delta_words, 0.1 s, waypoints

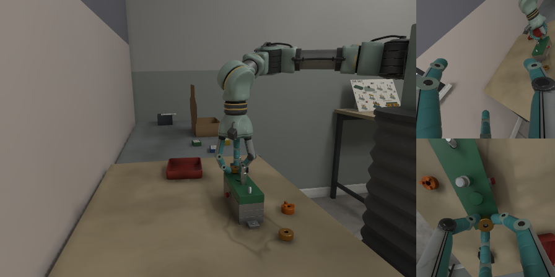R 69 250 708, 0 100 0, -77 0 64, 22, tips 0 -19 146, 16 10 145, -18 9 146. L 272 12 213, -89 11 44, 46 21 86, 142, tips 0 82 147, 71 -41 147, -71 -41 147. Base. Camera 337, 0 23 97, 100 2 0

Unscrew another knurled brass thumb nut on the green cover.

R left 1 up 2 away 1 ccw 50 close 14t500524486i471483479m530483479 L up 1 tipaway 0 B500500500
